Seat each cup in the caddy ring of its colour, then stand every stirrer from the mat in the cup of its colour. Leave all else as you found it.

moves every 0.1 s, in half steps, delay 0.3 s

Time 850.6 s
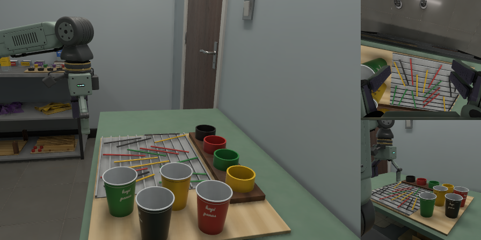C520 R436572427500600500460500592120e350532443

hold
B501502499
B503506497
B506512494
B509519490
B512525487
B514530484
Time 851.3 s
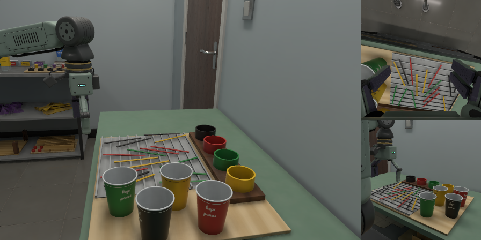C520 R437572428500600500461500592120e350532444

B517534482
B519537481
B521541479
B521542478
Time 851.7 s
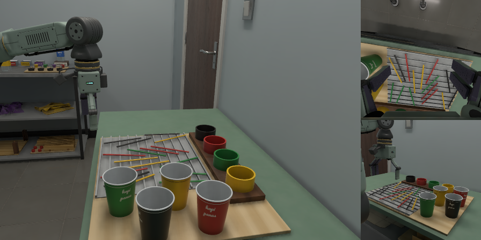C520 R441572436500600500464500593120e354532454

B521543477
B520542478
B521542478
B520539479
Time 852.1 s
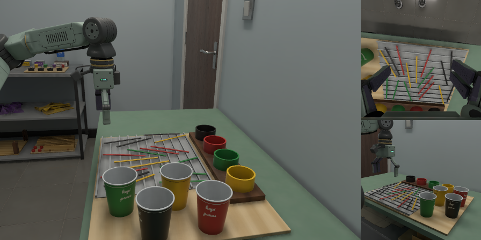C520 R448572447500600500470500595120e362532470

B518536481
B515532483
B513529485
B511523488
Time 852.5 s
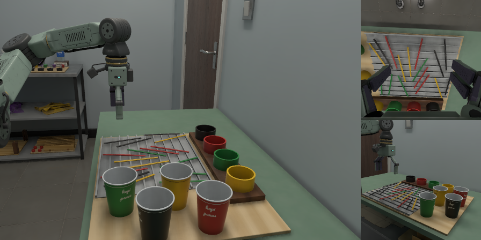C520 R455572458500600500476500597120e372532486

B509517491
B505510495
hold
hold
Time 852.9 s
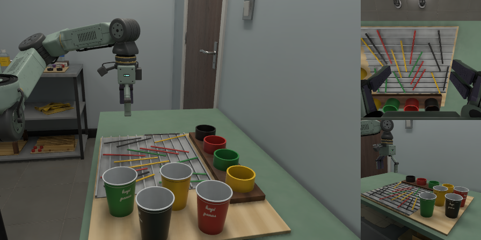C520 R460572465500600500480500598120e379532497

hold
hold
hold
E502500
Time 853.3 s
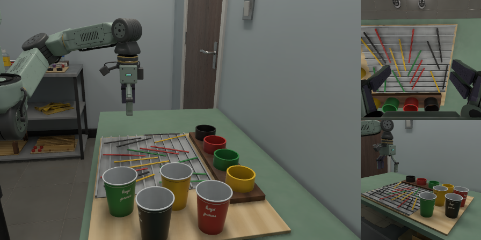C520 R461572466500600500481500598120e380532500

E516501
E537501
E553502
E550502
hold
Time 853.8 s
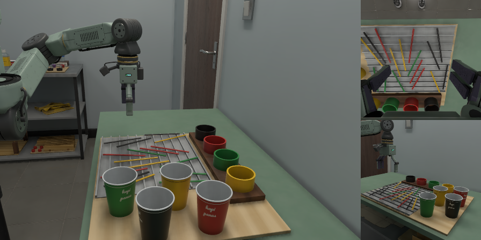C520 R461572466500600500481500598120e380532500

hold
hold
hold
hold
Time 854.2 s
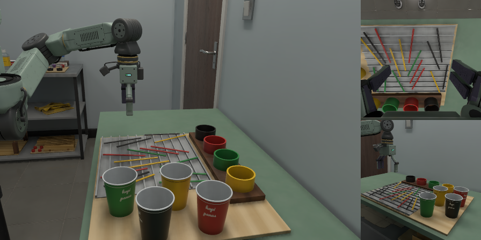C520 R461572466500600500481500598120e380532500

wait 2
R506502481500496500500
R512502458500492500500
R522504429500488500500
R528506412500486500472
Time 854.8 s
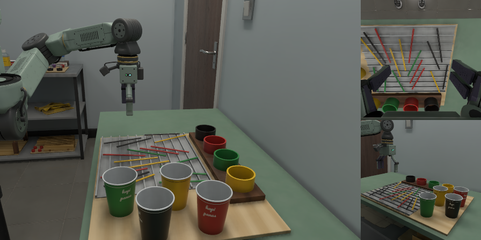C520 R461572466500600500480500598120e380532500

R530508398500484500500e576478487
R531506394500482500500e594498490
R531506396498482500500e606516490
R533508396498482500500e605510482
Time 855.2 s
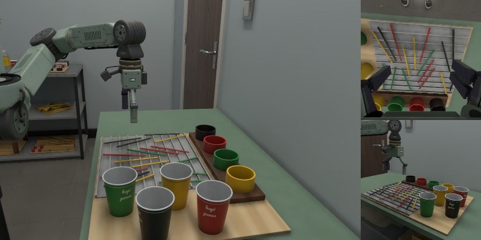C520 R466573450500600500472500596118e389528498

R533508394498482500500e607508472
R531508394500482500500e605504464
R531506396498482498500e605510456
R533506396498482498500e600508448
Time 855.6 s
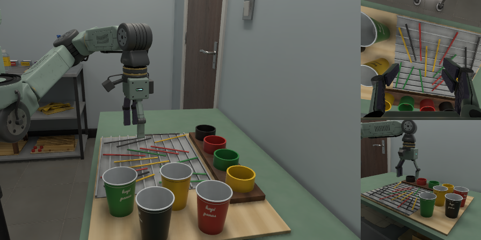C520 R472574429499600500459499591092e409528495

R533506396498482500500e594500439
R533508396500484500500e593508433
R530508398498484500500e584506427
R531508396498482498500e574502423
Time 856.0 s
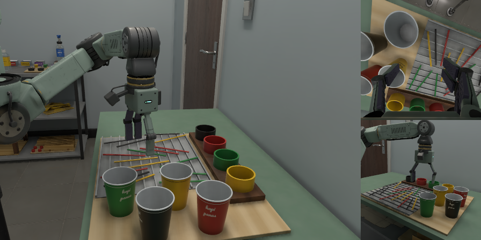C520 R479576407500600500448500585092e431529485

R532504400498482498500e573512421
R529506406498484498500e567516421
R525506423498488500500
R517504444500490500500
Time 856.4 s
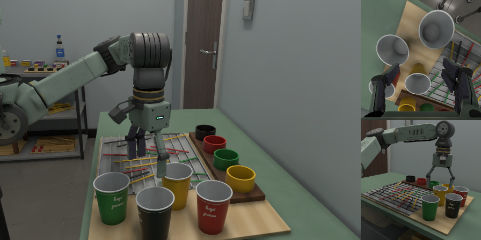C520 R485577385500600501437499578092e449529469

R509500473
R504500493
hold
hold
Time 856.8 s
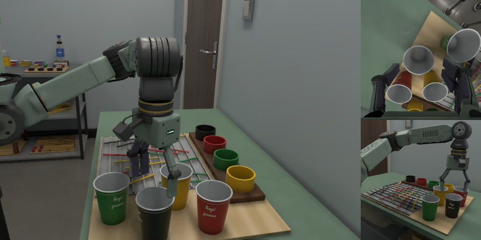C520 R490578371499600501431499572092e460531455

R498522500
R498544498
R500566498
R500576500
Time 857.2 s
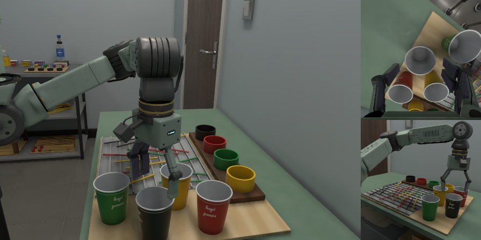C520 R490578370500600500431500572092e460530454

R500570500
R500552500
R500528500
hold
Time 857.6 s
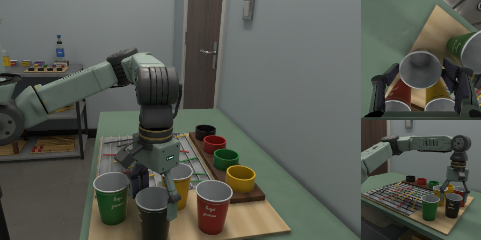C520 R490592370499600500431499572092e462536455

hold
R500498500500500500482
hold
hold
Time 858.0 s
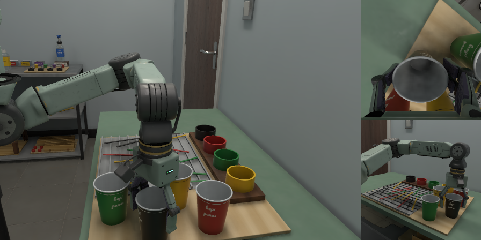C520 R490598370500600500431500572092e463539456

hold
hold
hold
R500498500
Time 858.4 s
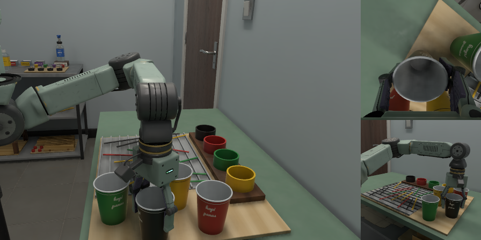C520 R490597370500600500431499572074e463539456

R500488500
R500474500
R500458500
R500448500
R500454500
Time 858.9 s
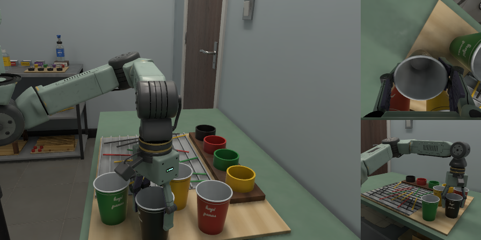C520 R490596370500600500431499572074e463538456

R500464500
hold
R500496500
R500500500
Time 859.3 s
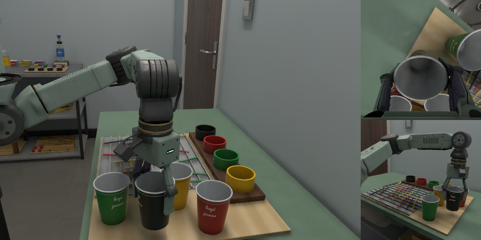C520 R490586370500600500431500572074e462534455

hold
R500500500500500500518
hold
hold
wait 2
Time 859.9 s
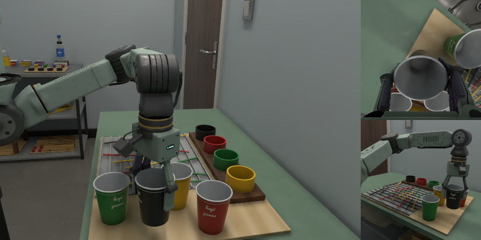C520 R490585370500600500431499572074e461533455

hold
R500498500
R500486500
R502474500
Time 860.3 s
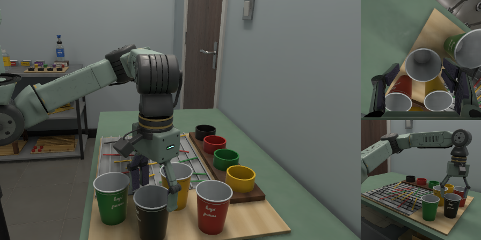C520 R490585370500600500431499572092e461533455

R502468500
R500472500
R500482500
hold
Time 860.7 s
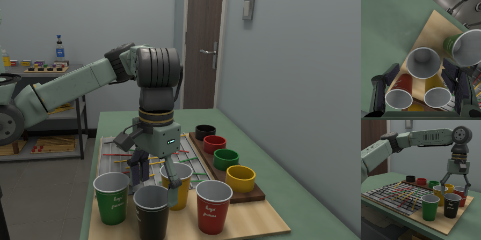C520 R490582370500600500431500572092e461532455

R500500500
hold
hold
R498500500500508500500
R498500500500516500500
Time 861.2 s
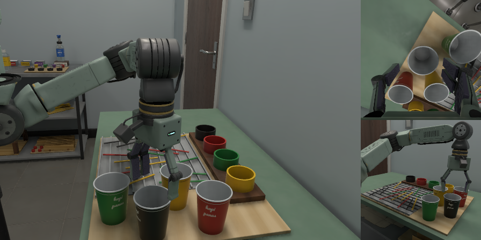C520 R490578370500600500431499572092e461531454

R498502502500526500500
R498504502500534500500
R498504502500536500500
R498504502500538500500
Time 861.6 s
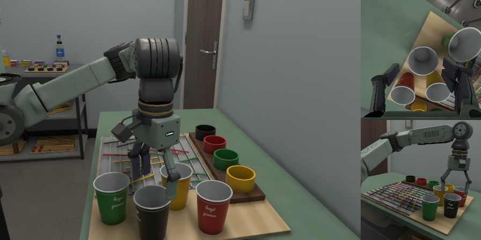C520 R490578370500600500437500577092e461531454

R498506502500540500500
R497508504500540500500
R497516504500538500500
R498528502500532500500
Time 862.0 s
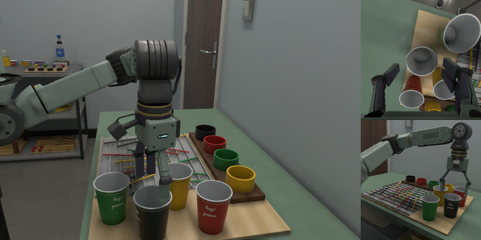C520 R489579371500600500459500591092e462534455

R498552500500520500500
R498572500
R500572502
R500556500
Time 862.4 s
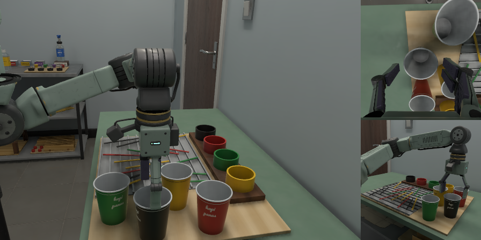C520 R489584371500600500484500599092e463539456

R500530500
R500510500
hold
R500500500500500500482
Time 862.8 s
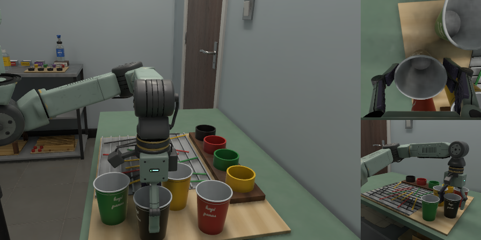C520 R489597371500600500485500599092e464545457

hold
hold
hold
hold
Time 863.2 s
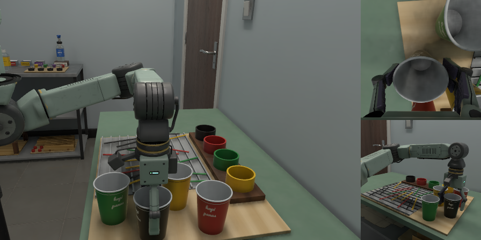C520 R489598371500600500485500599089e464546457

hold
R500496500
R500486500
R500474500
R500458500
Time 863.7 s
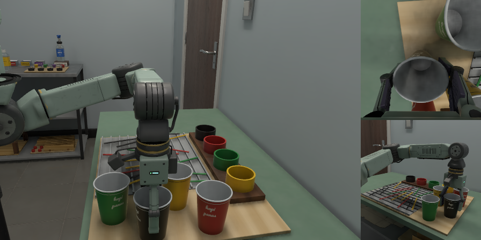C520 R489598371500600500485500599074e464546457

R500448500
R500454500
R500466500
R500484500
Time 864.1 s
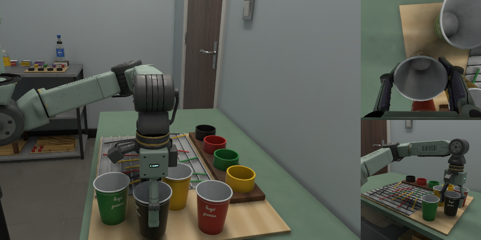C520 R489592371500600500485500599074e464543457

R500494500
hold
hold
R503480507
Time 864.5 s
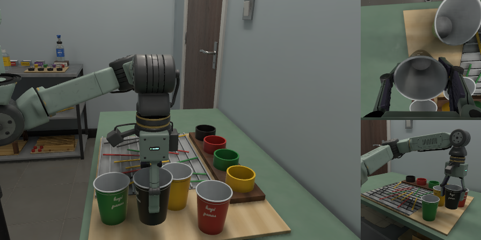C520 R489585371500600500485500599074e463540456

R507458518500498500500
R511434535500496500500
R517424550500494500500
R524438572500492500500
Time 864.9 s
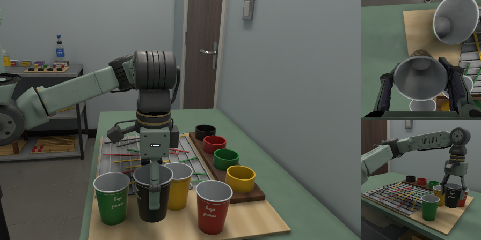C520 R489582372500600500485500599074e463539456

R531460592500490500500
R533486602500488500500
R534498607500488500500
R534504607502488500500e451494553
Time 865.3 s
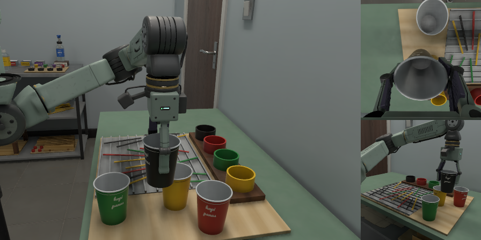C520 R493569384500600500480500598074e458534461

R534506607502488500500e443480550
R534504607502488498500e451488543
R534504605500488498500e462504537
R535506609500488500500
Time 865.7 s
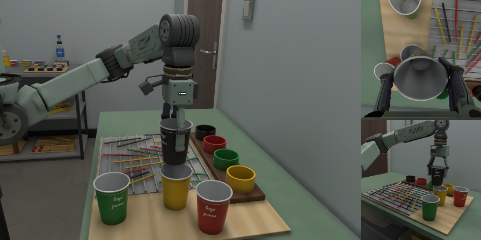C520 R500569406500600500471500596074e450536473

R535506609500488500500
R534504607502488500500
R534504607502488500500
R534504605502488498500
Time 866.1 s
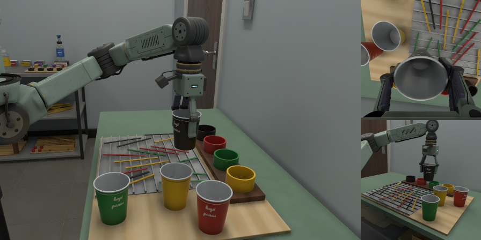C520 R507569428500600499464501593074e441535482

R534506605500488498500e484492509
R534506607500488500500e487480502
R534504607502488500500
R534504607502488498500
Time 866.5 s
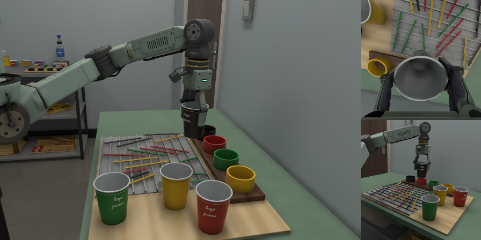C520 R514570450500600500456500590074e437538486

R536504605502488498500
R535506603502488498500
R533514600502488498500
R528540583500490498500
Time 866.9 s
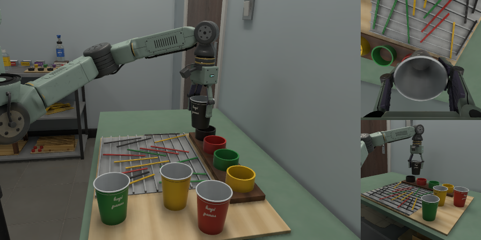C520 R521571473500600499448500585074e436536486

R521566557500494498500
R513576529502496500500
R504572509
R502558498502500498500
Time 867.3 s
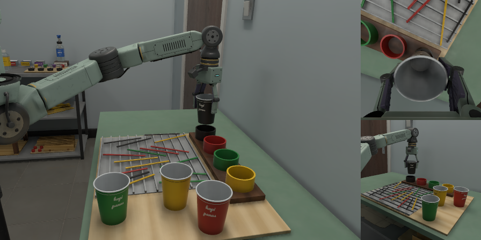C520 R527577492500600499442501581074e441539483

R500546498500500498518
R500526498
hold
R500500500
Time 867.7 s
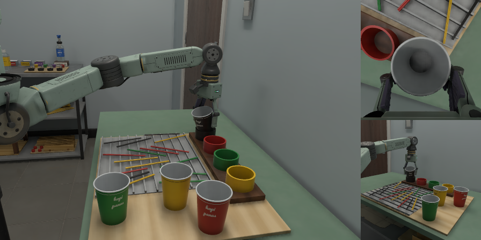C520 R529590494500600500441500581074e440546486

hold
hold
hold
hold
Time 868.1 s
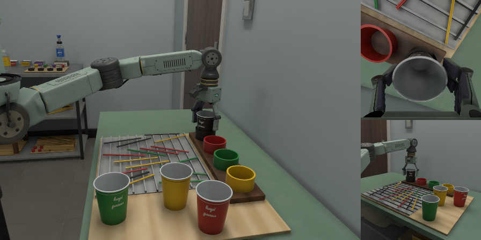C520 R528593494500600500441500581092e440547487

R500478500
R500452498
R499420494
R495410483502498500500
R485430450502490500500
R476460414500484500500
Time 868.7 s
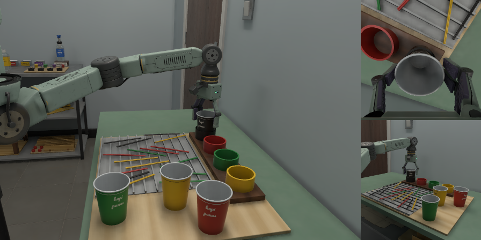C520 R529588494500600500441500580092e440545486

R470488394500482502500
R469498390498480502500
R467502387498480500500
R467504387498478500500
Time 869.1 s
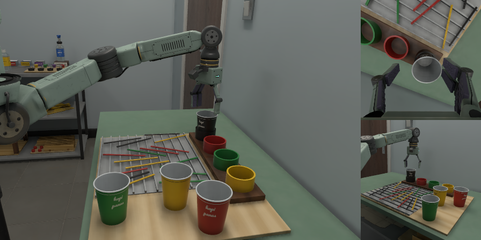C520 R526574484500600500436500577092e439538484

R467504389500480502500
R468504386498480502500
R468502386498480502500
R469502390498480502500
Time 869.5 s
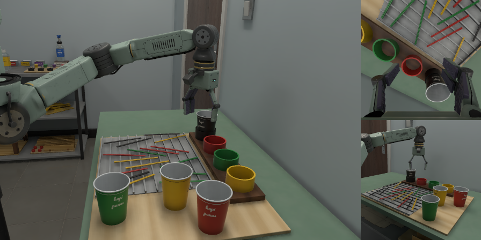C520 R519574462501600501426500567092e435536486

R469502388498480500500
R467502387498480500500
R468502392498480502500e523474468
R468504392498480502500e527480465
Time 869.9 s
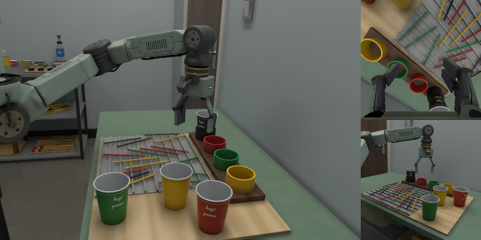C520 R513574439500600501417500556092e437533483

R470508392500480500500e542506465
R472514396500482500500e546516464
R479518420498486502500
R483518442498490500500
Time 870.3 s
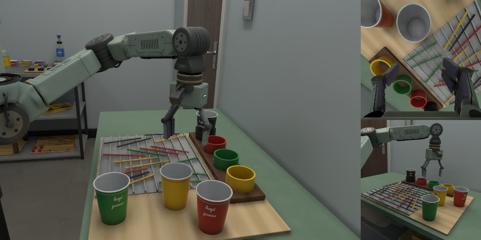C520 R506575416500600500410500543092e441528477

R491510472
R498504491
hold
hold
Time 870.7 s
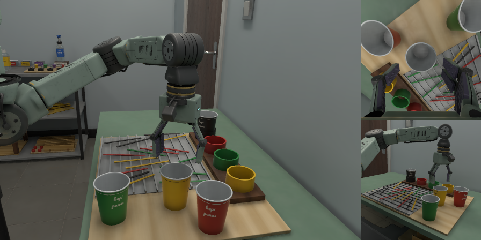C520 R501578399500600500406500533092e449530471

R500520500
R500544500
R500568500
R500574500
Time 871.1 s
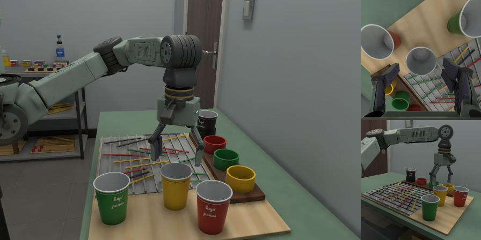C520 R501579397501600500405500532092e449530470

R498570500
R500554500
R500528500
hold
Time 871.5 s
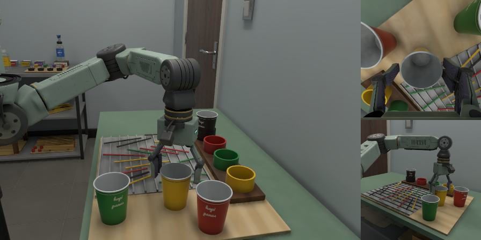C520 R501592397500600500405500532092e450535472

hold
R500498500500500500481
hold
hold
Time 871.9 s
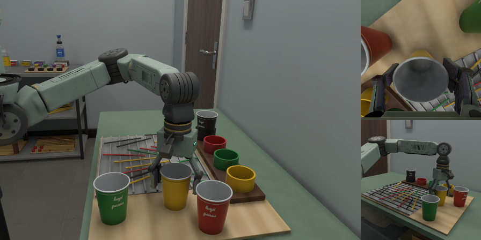C520 R501598397500600500405500532092e451538473

hold
hold
hold
R500498500
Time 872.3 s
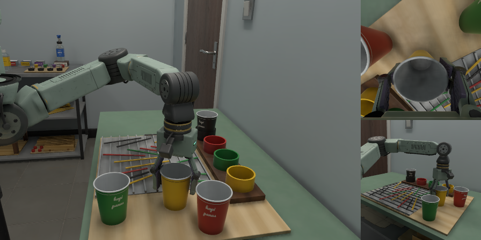C520 R501597397500600500405500533075e451538473

R502488500
R502474500
R500458500
R498448500
R500452500
